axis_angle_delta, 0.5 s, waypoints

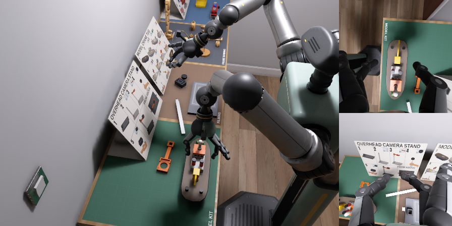R 590 -231 388, 70 11 -70, 17 -99 1, 24, tips 0 -21 145, 23 98 133, 0 20 146, -23 102 129. L 407 134 245, -4 39 -92, 100 1 -4, 80, tips 0 50 145, 23 -101 130, 0 -48 147, -23 -99 133. Base. Camera 404 849 1188, 12 -69 -72, -98 -19 1

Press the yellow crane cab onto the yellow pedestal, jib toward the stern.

right position: -0.1 0.0 0.0; gripper: 2.4; thumb: 0.0 0.0 0.0; index: 0.0 0.4 -0.3; middle: 0.0 0.1 0.0; ring: 0.0 0.0 0.0
left position: -6.7 1.9 5.6; rotation: -0.33 0.88 -0.35 0.5; gripper: 12.2; thumb: 0.0 2.2 0.1; index: 0.0 -0.1 -0.1; middle: 0.0 -2.2 0.0; ring: 0.0 -0.4 -0.3
base: 0.0 0.0 0.0
